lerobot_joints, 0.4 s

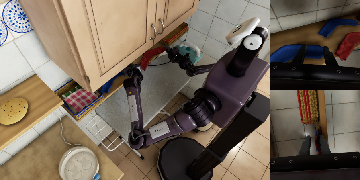R joints 5 41 -46 107 57 -29 115, 579 -281 1151, 96 -27 -10, -10 3 -99, 22. L joints 35 43 -36 110 -40 -35 -109, 618 94 1229, 75 -43 -50, -50 -87 0, 44. Torso joints 944. Base. Camera -3 674 2140, 41 -42 -81, -73 -68 -2
{"right_j1.pos": 5.3, "right_j2.pos": 41.5, "right_j3.pos": -45.8, "right_j4.pos": 107.5, "right_j5.pos": 57.0, "right_j6.pos": -29.3, "right_j7.pos": 115.3, "right_grip.pos": 20, "left_j1.pos": 35.2, "left_j2.pos": 43.1, "left_j3.pos": -36.0, "left_j4.pos": 110.3, "left_j5.pos": -39.8, "left_j6.pos": -34.9, "left_j7.pos": -109.0, "left_grip.pos": 40, "t1.pos": 943.7, "forward.pos": 0.0, "left.pos": 0.0, "turn_left.pos": 0.0}

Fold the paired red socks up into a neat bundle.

{"right_j1.pos": 5.1, "right_j2.pos": 41.1, "right_j3.pos": -46.0, "right_j4.pos": 106.9, "right_j5.pos": 57.1, "right_j6.pos": -28.8, "right_j7.pos": 115.5, "right_grip.pos": 11, "left_j1.pos": 35.2, "left_j2.pos": 43.1, "left_j3.pos": -36.0, "left_j4.pos": 110.3, "left_j5.pos": -39.8, "left_j6.pos": -34.9, "left_j7.pos": -108.9, "left_grip.pos": 40, "t1.pos": 943.8, "forward.pos": 0.0, "left.pos": -0.1, "turn_left.pos": 0.0}
